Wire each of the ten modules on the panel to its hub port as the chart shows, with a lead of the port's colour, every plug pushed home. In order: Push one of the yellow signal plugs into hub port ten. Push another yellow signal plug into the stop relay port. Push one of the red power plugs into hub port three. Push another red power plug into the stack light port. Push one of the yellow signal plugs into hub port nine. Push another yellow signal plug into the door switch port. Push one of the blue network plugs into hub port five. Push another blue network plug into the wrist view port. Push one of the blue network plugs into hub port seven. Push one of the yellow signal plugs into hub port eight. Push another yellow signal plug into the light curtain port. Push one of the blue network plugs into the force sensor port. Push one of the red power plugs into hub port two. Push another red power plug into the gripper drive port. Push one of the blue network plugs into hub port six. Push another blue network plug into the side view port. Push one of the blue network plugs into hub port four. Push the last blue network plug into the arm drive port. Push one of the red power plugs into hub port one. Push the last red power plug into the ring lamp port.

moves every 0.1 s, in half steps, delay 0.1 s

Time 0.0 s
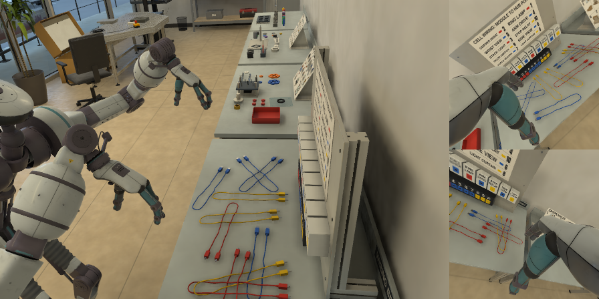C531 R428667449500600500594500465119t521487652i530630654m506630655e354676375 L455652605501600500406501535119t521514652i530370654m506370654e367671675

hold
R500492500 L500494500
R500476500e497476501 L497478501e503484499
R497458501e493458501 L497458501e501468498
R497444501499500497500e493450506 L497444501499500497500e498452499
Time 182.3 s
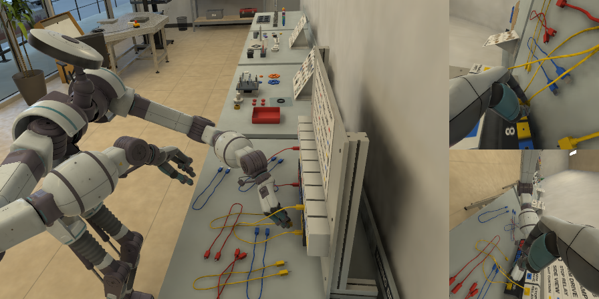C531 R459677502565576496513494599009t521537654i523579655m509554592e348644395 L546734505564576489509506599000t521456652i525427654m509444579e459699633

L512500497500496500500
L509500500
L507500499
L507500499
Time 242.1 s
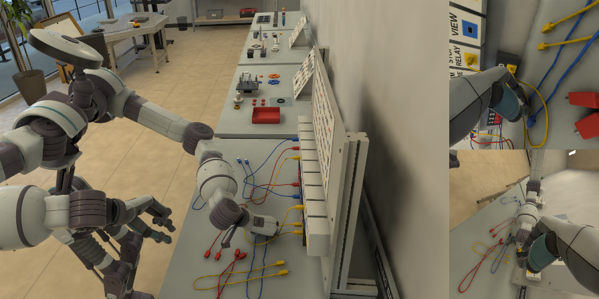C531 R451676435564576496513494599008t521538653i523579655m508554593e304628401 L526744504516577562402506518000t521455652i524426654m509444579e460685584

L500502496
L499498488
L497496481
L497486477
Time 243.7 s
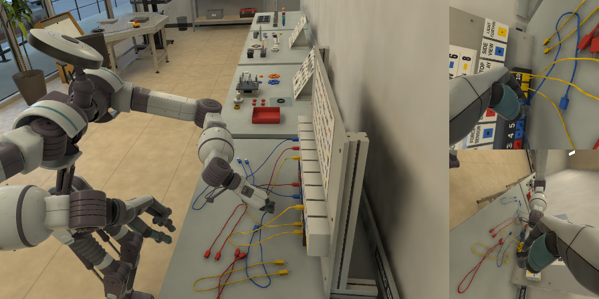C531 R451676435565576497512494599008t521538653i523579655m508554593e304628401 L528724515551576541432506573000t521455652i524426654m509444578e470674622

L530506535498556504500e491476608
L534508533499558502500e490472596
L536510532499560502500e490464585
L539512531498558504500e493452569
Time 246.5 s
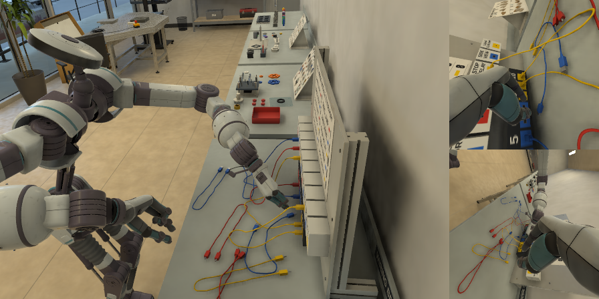C531 R451676435564576496513494599008t521538653i523579655m508554593e304628401 L545729527562577511475506597009t521462653i524421655m508445593e467667652

L522502495502464496500e506518452
L517508497502474496500
L510510498501486498500
L503512499500494500500
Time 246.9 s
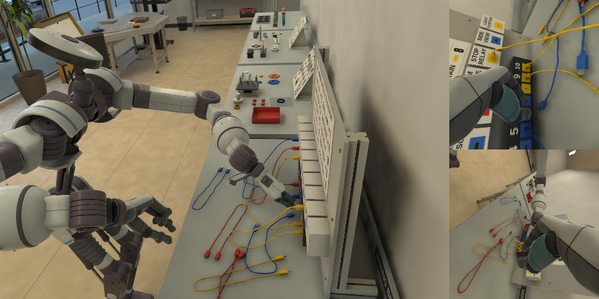C531 R451676435564576496513494599008t521538653i523579655m508554593e304628401 L549729527559577526453506588009t521462653i524421655m508445593e468672644

hold
hold
hold
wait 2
L503510499501498498500
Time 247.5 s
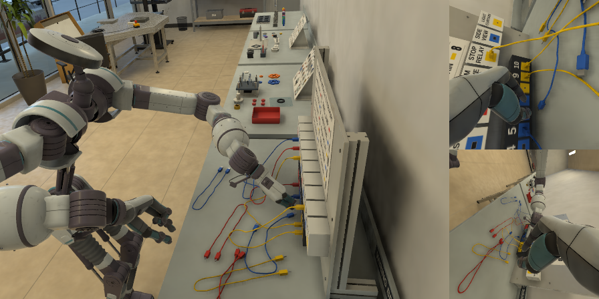C531 R451676435564576496513494599008t521538653i523579655m508554593e304628401 L549730527559577527452506587009t521462653i524421655m508445593e468673642

L504522500503496499500
L503538499502496501500
L503542497500496500500
L503546497
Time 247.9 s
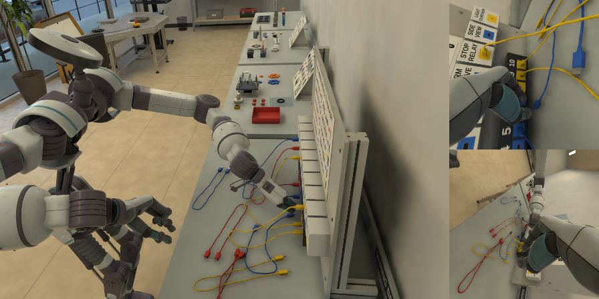C531 R451676435564576496513494599008t521538653i523579655m508554593e304628401 L550736527558576529450506586009t521462653i524421655m508445593e467676641

L503540499500498500500e496518489
L502526501e499510493
L500516500e499506497
hold
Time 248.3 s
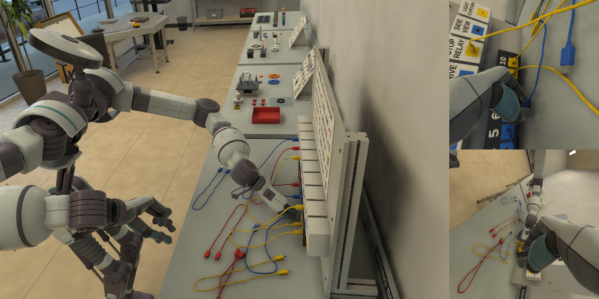C531 R451676435564576496513494599008t521538653i523579655m508554593e304628401 L551743527557576530449506586009t521462653i524421655m508445593e466680638

hold
hold
hold
L500502500
hold
L500504500
L500500500
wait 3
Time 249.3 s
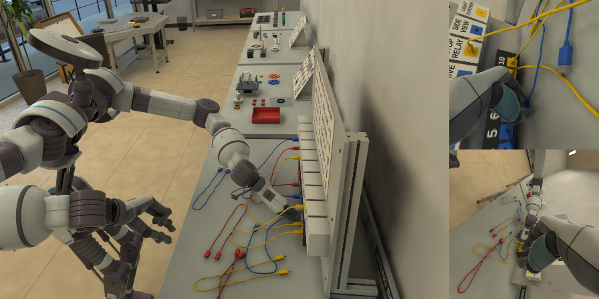C531 R451676435564576496513494599008t521538653i523579655m508554593e304628401 L551744527557576529449505586009t521462653i524421655m508445593e466681638

hold
Lt501501500
Lt500496500i500505500
Lt500495500i500506500
Li500507500
Lt500496500i501507500
Lt501496499i501506498m500500499
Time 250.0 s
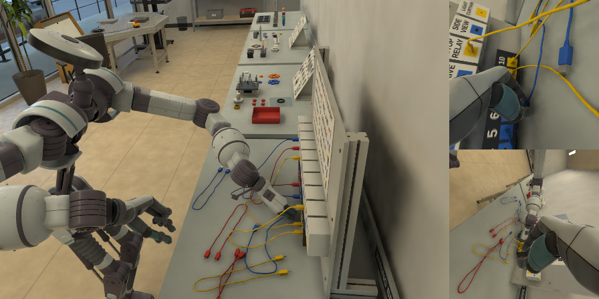C531 R451676435564576496513494599008t521538653i523579655m508554593e304628401 L551744527557576529449506586003t521459653i524425656m508445593e466681638

Lt501488496i502513495m501501496
Lt503479493i504520492
Lt503478492i504521491m500500496
Lt503478492i504522491m500500496
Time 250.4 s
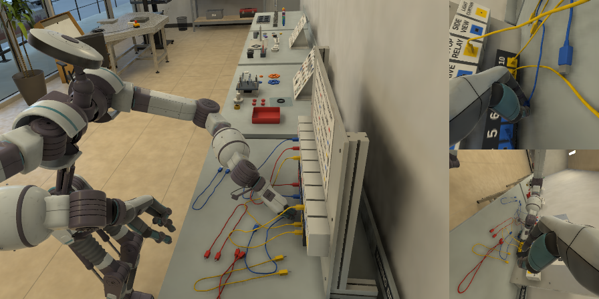C531 R451676435564576496513494599008t521538653i523579655m508554593e304628401 L551744527557576529449506586000t521458653i524428655m509446590e466681638

Lm500500496
Lt503479493m500500496
Lm500500496
hold
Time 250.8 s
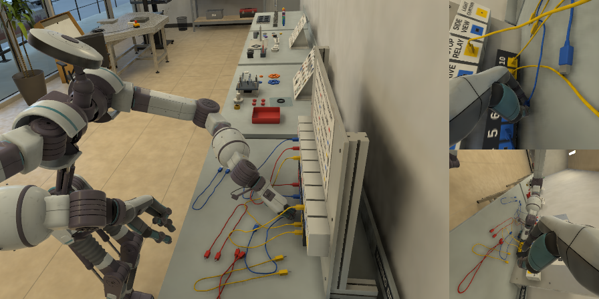C531 R451676435564576496513494599008t521538653i523579655m508554593e304628401 L551744527558576529449506586000t521457653i526428655m509446585e466681638

L500500500t504479493m500500496
L500494500
L496482500498502499500
L487468501498508499500m500499498
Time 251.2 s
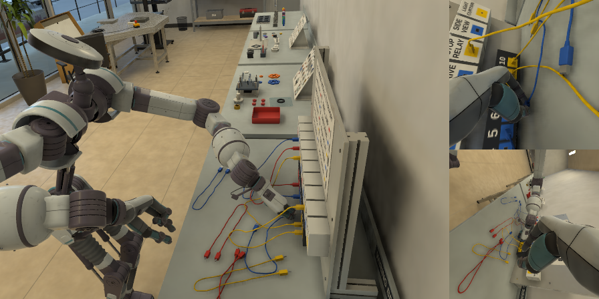C531 R451676435564576496513494599008t521538653i523579655m508554593e304628401 L551743527557576529449506586000t521457653i526428655m509446580e466680638

L477460503500516500500
L469452506500526500500
L468450503500538500500e503450558
L474456504499546502500e503436556
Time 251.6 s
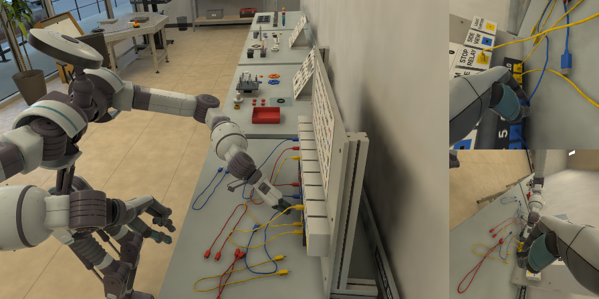C531 R451676435564576497512494599008t521538653i523579655m508554593e304628401 L546735527561576522459506591000t521457653i526428655m509445578e466676645

L488468503501550503500
L500480500499550502500
L512496499498544504500t505479493
L519510497498536504500
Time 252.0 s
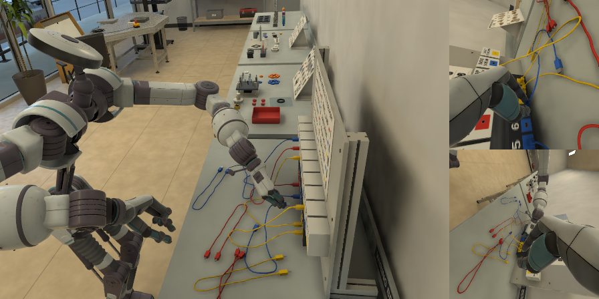C531 R451676435564576496513494599008t521538653i523579655m508554593e304628401 L543728526565576500493505600000t521457653i526428655m509445578e467662655

L523518497499524502500
L525524498499512502500e512460473
L522524499e509476475
L516518498500502500500
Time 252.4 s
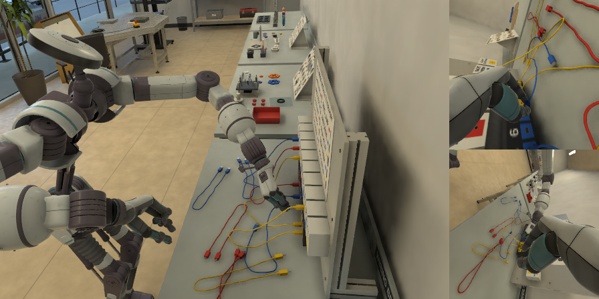C531 R451676435564576496513494599008t521538653i523579655m508554593e304628401 L547731525564576488511506599000t522457653i526428655m509445578e470651652

L507512499
hold
hold
hold
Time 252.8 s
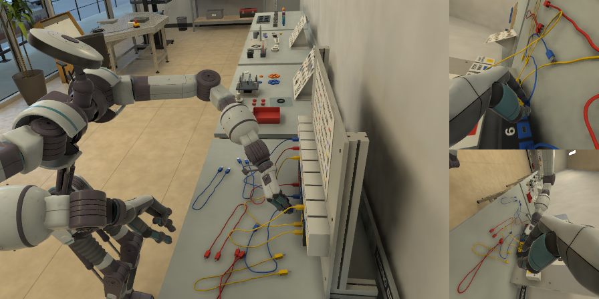C531 R451676435564576496513494599008t521538653i523579655m508554593e304628401 L549734525564576488512506599000t522457653i526428655m509445578e471650649

Lt505478493
hold
hold
hold
hold
